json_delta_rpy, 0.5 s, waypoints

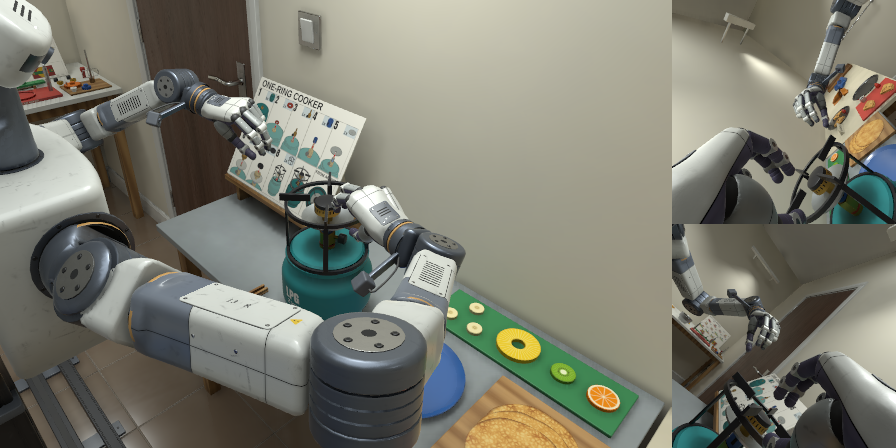R 479 -209 331, 28 73 -63, 0 65 76, 34, tips 15 22 124, 24 71 125, 6 72 126, -10 40 66, -21 39 59. L 476 54 371, 33 -53 -78, -4 82 -57, 35, tips 15 -22 124, 24 -71 125, 6 -72 125, -10 -40 66, -21 -38 59. Base. Camera -55 -732 820, 58 60 -56, 73 -69 2

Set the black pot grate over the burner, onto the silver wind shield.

{"right": {"position": {"x": -8.6, "y": -3.5, "z": 4.9}, "rotation": {"roll": 2.5, "pitch": -0.5, "yaw": 0.3}, "grip": 0.35, "thumb": {"thumb_x": 0.0, "thumb_y": -0.6, "thumb_z": 0.0}, "index": {"index_x": 0.0, "index_y": 0.1, "index_z": 0.0}, "middle": {"middle_x": 0.0, "middle_y": 0.1, "middle_z": 0.0}, "ring": {"ring_x": -0.1, "ring_y": -0.8, "ring_z": -0.6}, "little": {"little_x": 0.2, "little_y": -0.1, "little_z": 0.3}}, "left": {"position": {"x": -7.3, "y": 6.5, "z": 8.1}, "rotation": {"roll": 0.0, "pitch": 0.2, "yaw": -0.2}, "thumb": {"thumb_x": 0.0, "thumb_y": -0.1, "thumb_z": 0.0}, "index": {"index_x": 0.0, "index_y": -0.1, "index_z": 0.0}, "middle": {"middle_x": 0.0, "middle_y": -0.6, "middle_z": 0.0}, "ring": {"ring_x": -0.1, "ring_y": 0.0, "ring_z": 0.1}, "little": {"little_x": 0.8, "little_y": -0.2, "little_z": -0.6}}, "base": {"forward": -0.1, "left": -0.1, "turn_left": 0.0}}
